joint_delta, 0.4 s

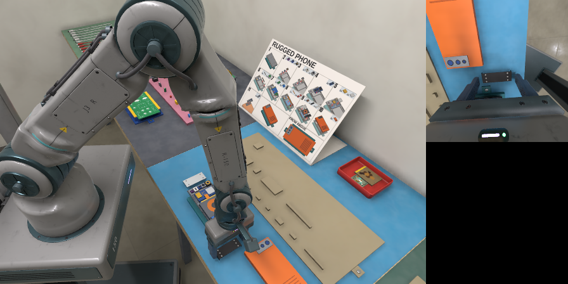R joints 9 41 4 129 -13 11 68, 433 -32 829, 0 0 -100, -87 -49 0, 80. Torso joints 575. Base. Camera 378 -395 1523, 3 74 -68, 100 -5 0

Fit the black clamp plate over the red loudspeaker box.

R494519494495500485501500 B500500500
